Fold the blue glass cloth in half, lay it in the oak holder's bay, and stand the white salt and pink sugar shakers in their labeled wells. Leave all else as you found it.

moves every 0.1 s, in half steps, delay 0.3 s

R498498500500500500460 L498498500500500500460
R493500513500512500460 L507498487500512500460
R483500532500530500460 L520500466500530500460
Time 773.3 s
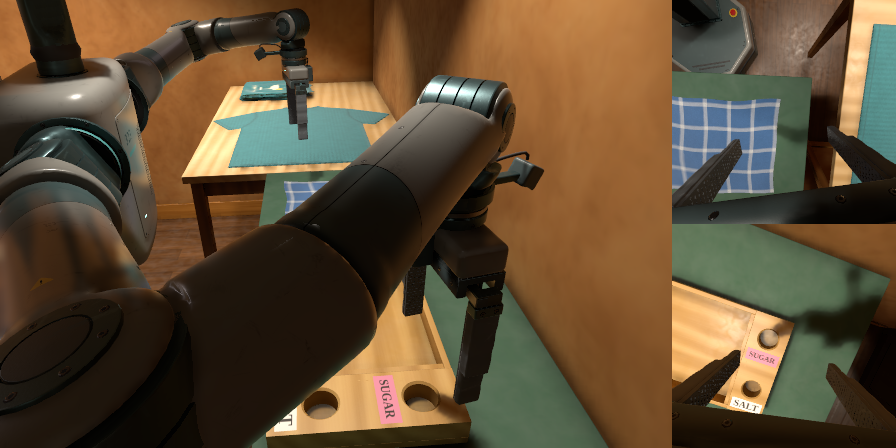C530 R528601349500600500527500404128e475547283 L470605560500600500473500596128e393550594

R472502557500554500460 L539500439500554500460
R461504579500576500460 L557502415500576500467
R454506594502590500478e543468539 L569502398500590500500
R449506602502598500500e550466547 L574502389500598500500
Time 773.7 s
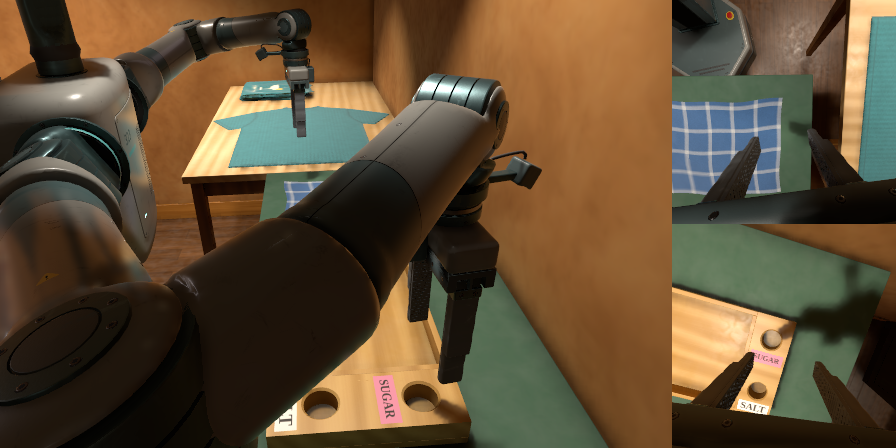C530 R526601352500600500518500402074e476546284 L472605557500600500482500598057e395550594

R448506607502602500500e554462554 L576500385500602500500
R448506609502604502500e559462562 L576500385500604500500
R446506609502604502500e560458570 L575502383500604500500
R448504609502604502500e561456578 L575502383500604498500e626488438
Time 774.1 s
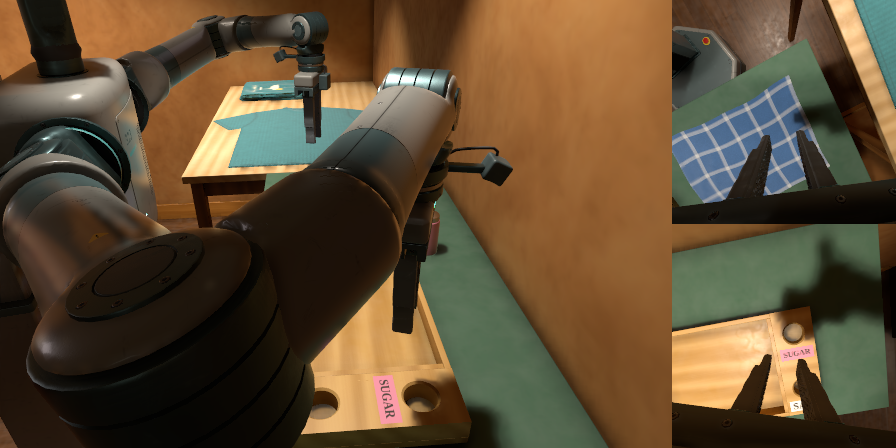C530 R520602367500600500469500405038e483542289 L483605541499600501532500595038e412547590

R446504609502604502500e560454584 L575502383500602498500e621490432
R446504609502604502500e559452592 L576502385498602500500e619494426
R446506609502604502500e557452598 L576502385498602500500
R448506609502604500500e554450607 L576500385500604500500
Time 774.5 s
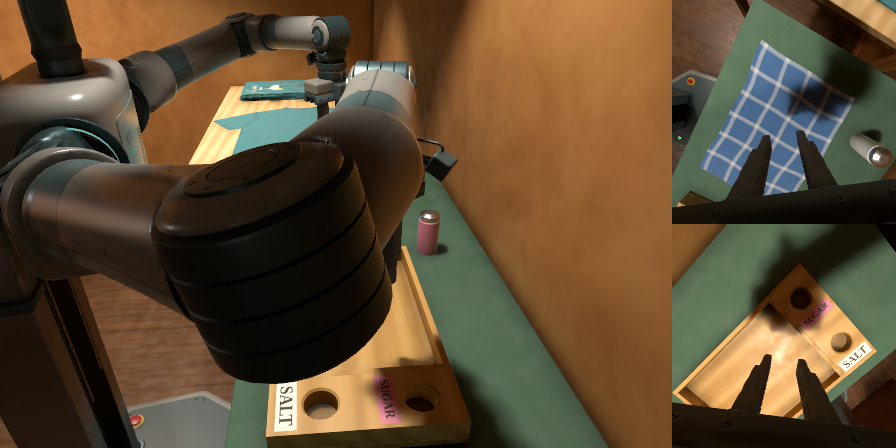C530 R512603385500600500421500438038e492535300 L496606522499600501579500561038e433545582

R448506610502604500500e551450613 L578500385500604498500
R448506610502604502500e543450618 L575500383500604500500
R446506611504606502500 L576502385500604500500
R446504609502606502500 L576502385500604500500
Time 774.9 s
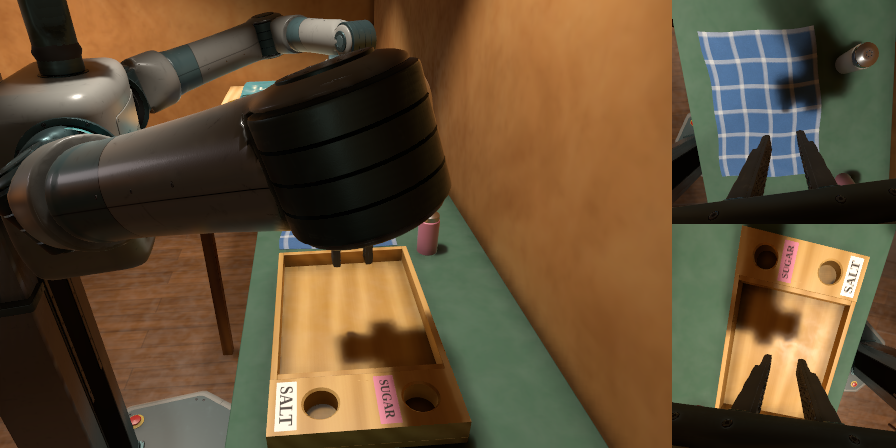C530 R503605402500600500400500492038e502527316 L509606503499600501600501507038e452544569

R446504609502604502500 L576502385498604500500
R446504609502604502500e515452635 L576502385498602500500e578510385
R450506606502602502500e507452634 L574502389498600500500e569508384
R451506602502598502500 L573500393500596498500
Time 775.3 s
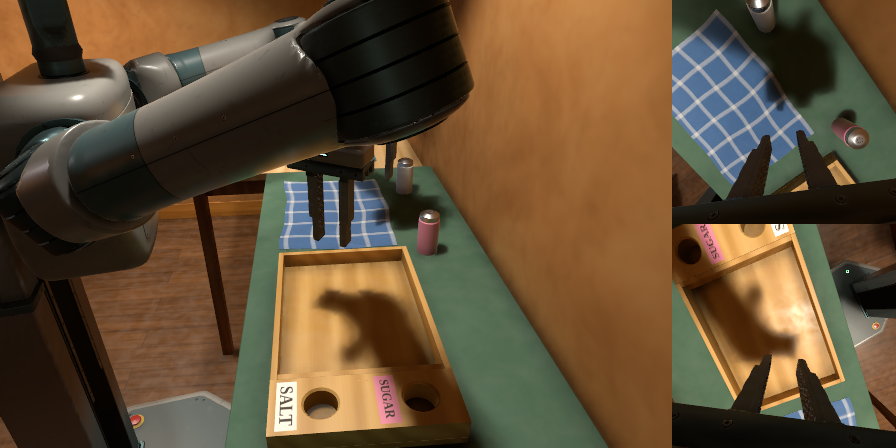C530 R495606420500600501413499549038e509518336 L522607484499600502587502450038e469545552

R457504587502584502500 L562500408500584498500
R466504570502566502500 L548500426500566498500
R477502547502544500500 L531500452500544498500
R485500526502524500500
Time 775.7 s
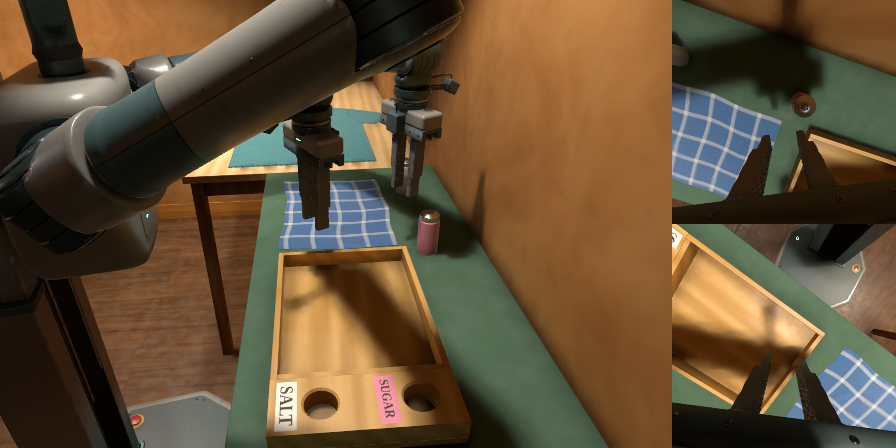C530 R487607437499600501453499588038e510509358 L534607466498600502547503412038e481546533

L505498491
hold
R498498500
R498498500500500500500
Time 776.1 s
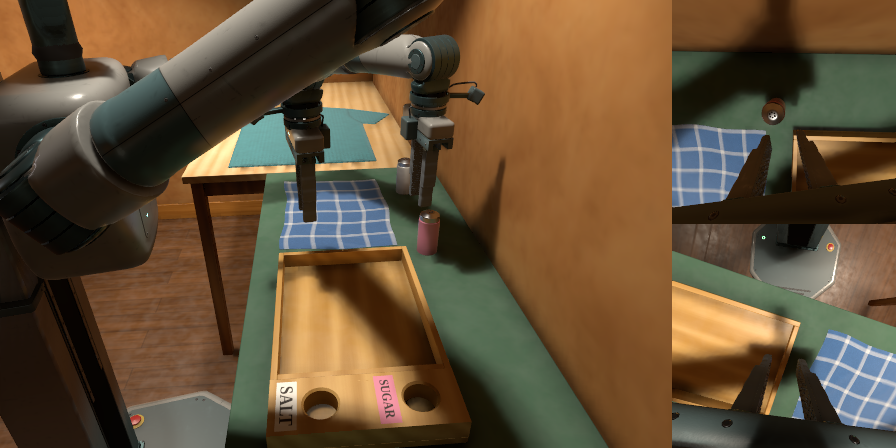C530 R484608445500600502476498597038e509506370 L539608458499600502524503403038e485547522

hold
hold
L496496500
R496498500
hold
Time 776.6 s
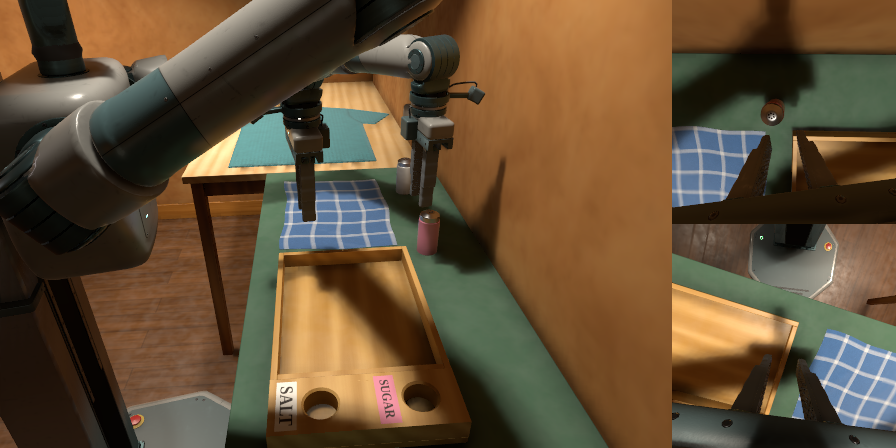C530 R484607445499600502477498597038e509506370 L539608458500600502524502403038e485547522

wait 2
R498498500 B500501500
B499508497
B498519491
B497533485
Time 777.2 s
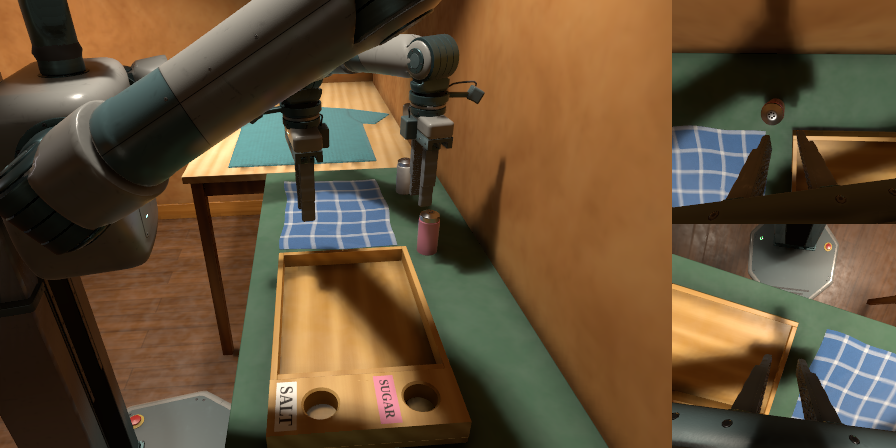C530 R484607445499600502477498597038e509506370 L539607458500600502524502403038e485547522

B496544481
B495553477
B495559474
B495563472
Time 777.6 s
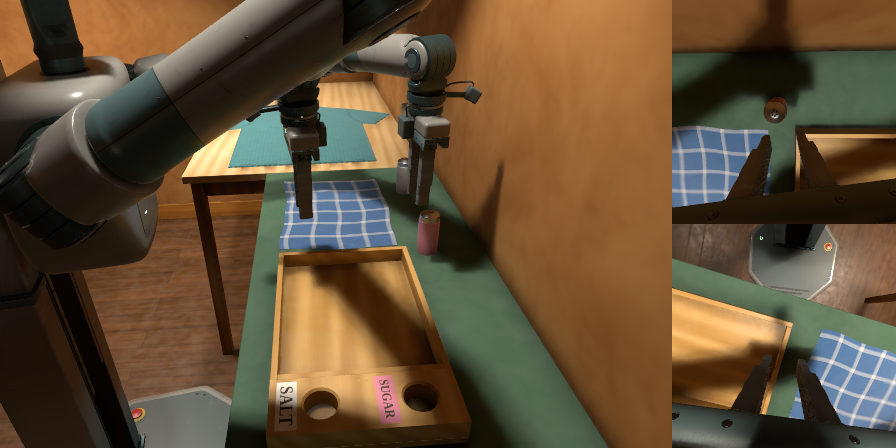C530 R482607449499600503479497598038e505506375 L538607461500600503521503402038e485547527

B495563472
B495559474
R498498500 B496554477
B496546480
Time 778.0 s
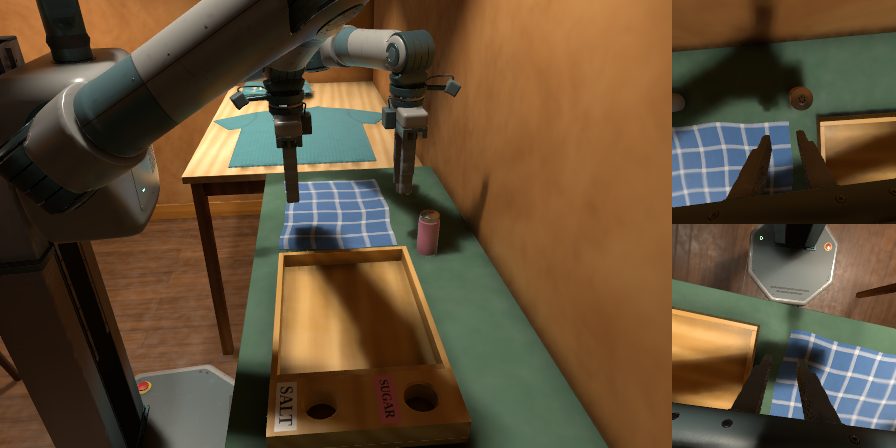C530 R474607466500600502486498599038e492506389 L531607474500600502514502401038e484547542

B497535484
B498523490
B499510496
hold
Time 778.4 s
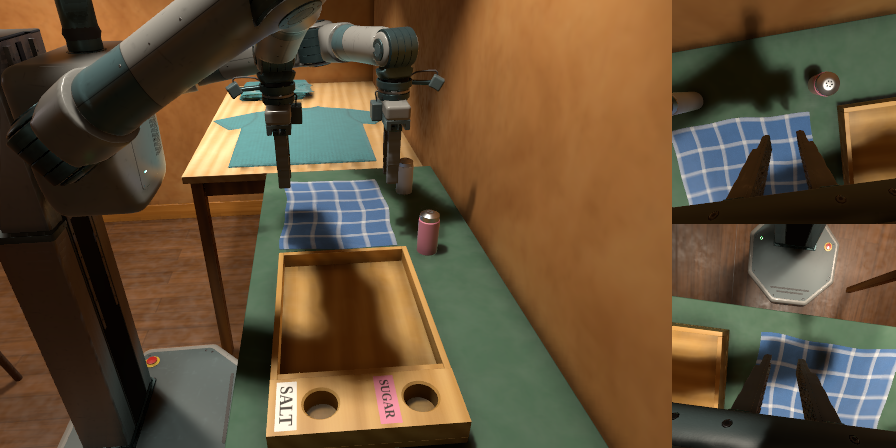C530 R469607482500600502494498600038e482506404 L526607486500600502507502400038e484547557

hold
hold
hold
hold
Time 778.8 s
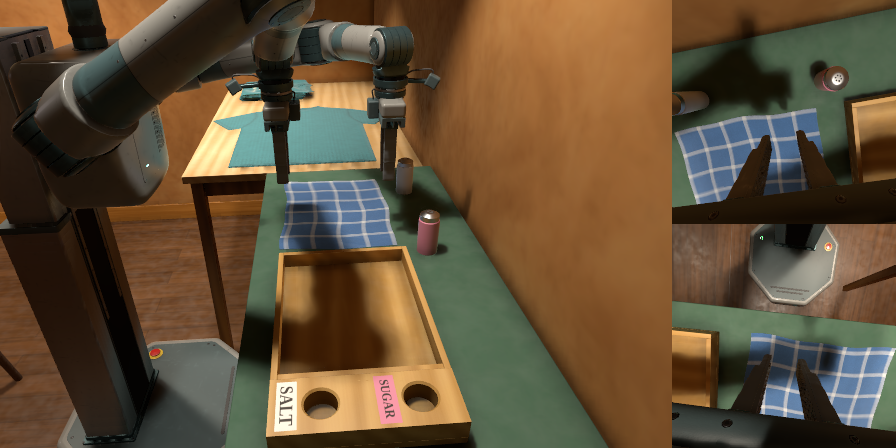C530 R468607486500600502495498600038e479506407 L525607489500600502505502400038e485547561

hold
hold
hold
R498520484 L498520484
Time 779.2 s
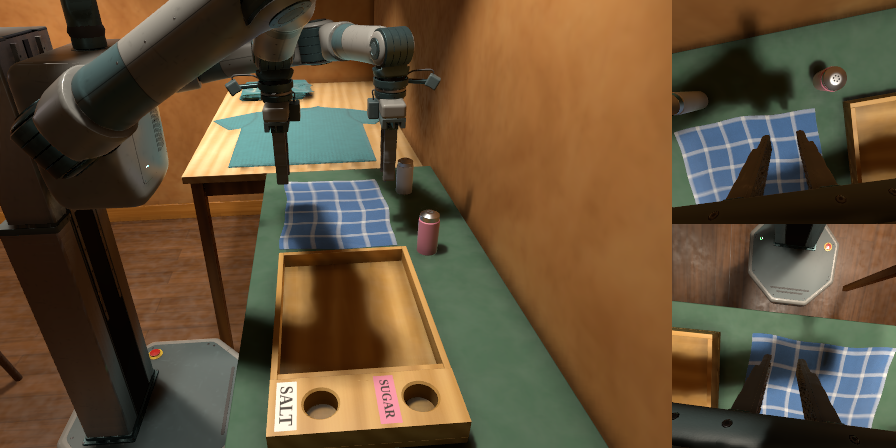C530 R468607486500600502495498600038e479506407 L525607488500600502505502400038e485547561

R498542468 L499542470
R500568448 L500568450
R501584436 L503584437
R500596430 L502596431
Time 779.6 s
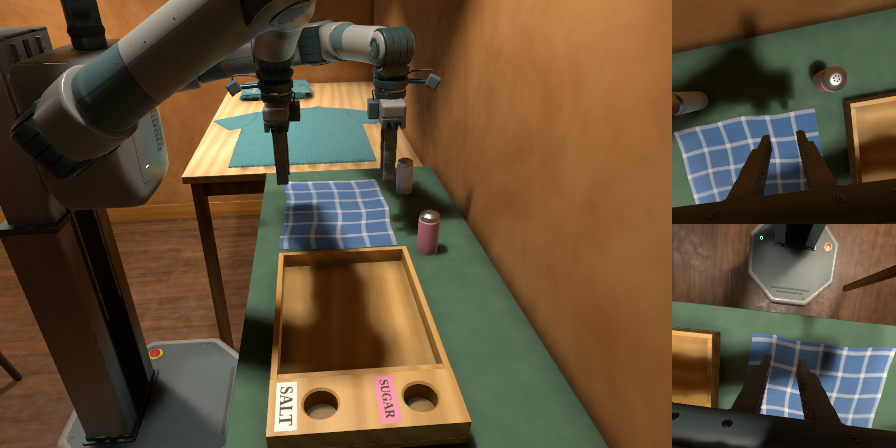C530 R468608485500600502495498600038e479506407 L525608488500600502505502400038e485547561

R499600434e521568455 L501600434e507558435
R498598448e523568469 L498596448
R498592466e523562489 L498590466
R496574482e522556500 L498574484
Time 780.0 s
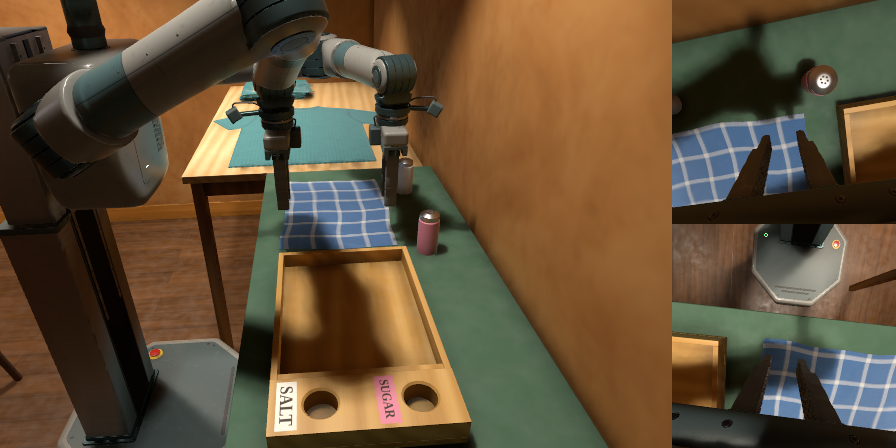C530 R469620476500600502496498600038e482514401 L526621479500600503505503400038e486555552

R497556494e519546506 L499558494
R498542498e515536506 L500540500
R498532500 L498532500
R498520500 L496520502
